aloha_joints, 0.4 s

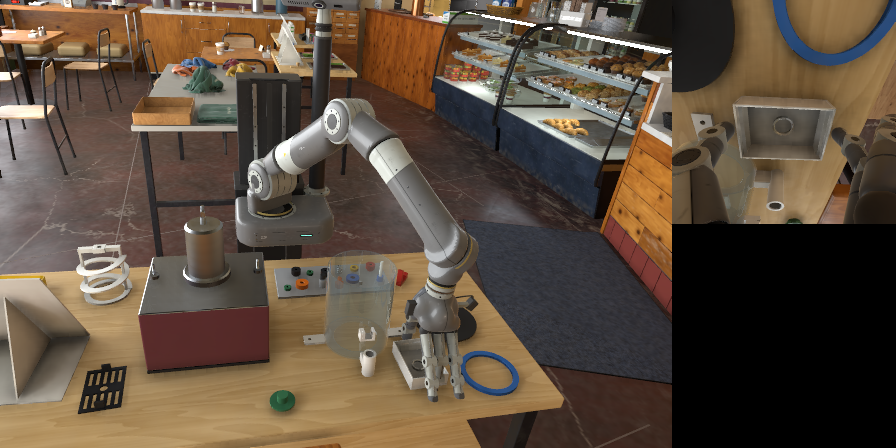R joints -33 45 -9 75 -19 72 4, 650 284 34, 2 -9 -100, 100 5 2, 134, tips 0 -80 176, 30 123 159, 0 77 178, -30 125 157. Torso joints 602. Base. Camera 1405 -107 787, -86 20 -47, 19 98 6
[-0.576, 0.789, -0.149, 1.316, -0.324, 1.252, 0.062, 0.88, 0.000, -0.080, 0.176, 0.030, 0.123, 0.159, 0.000, 0.077, 0.178, -0.030, 0.125, 0.157, 0.602, 0.000, 0.000, 0.000]

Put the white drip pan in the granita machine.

[-0.576, 0.788, -0.149, 1.318, -0.323, 1.249, 0.063, 0.72, 0.000, -0.067, 0.176, 0.030, 0.125, 0.156, 0.000, 0.065, 0.178, -0.030, 0.124, 0.156, 0.602, 0.000, 0.000, 0.000]
